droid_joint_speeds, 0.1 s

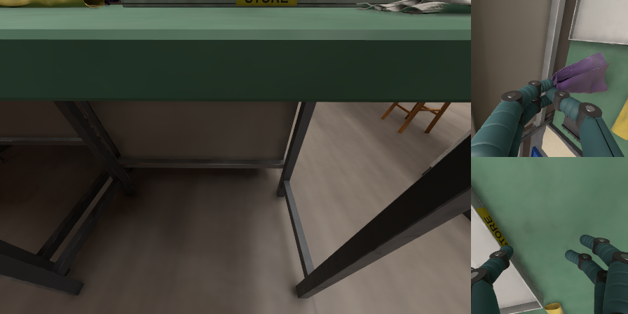R joints 137 52 -84 106 110 -82 -80, 456 -15 66, 4 8 -100, -95 30 -1, 84, tips 0 -61 146, 12 50 147, -12 30 147. L joints 134 83 -66 95 -99 83 -131, 645 285 280, 71 0 -70, -70 -10 -71, 0, tips 0 3 145, 12 -3 148, -12 -1 146. Torso joints 343. Base. Head 0 43. Camera 173 0 8, 73 0 -68, 0 -100 0

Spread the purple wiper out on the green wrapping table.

[0.00, 0.00, 0.00, 0.00, 0.00, 0.00, 0.00, 0.33, 0.000, 0.000, 0.000, 0.000, 0.000, 0.000, 0.000, 0.000, 0.000, 0.00, 0.00, 0.00, 0.00, 0.00, 0.00, 0.00, 1.00, 0.000, 0.000, 0.000, 0.000, 0.000, 0.000, 0.000, 0.000, 0.000, 0.000, 0.000, 0.000, 0.00, 0.00, 0.00]
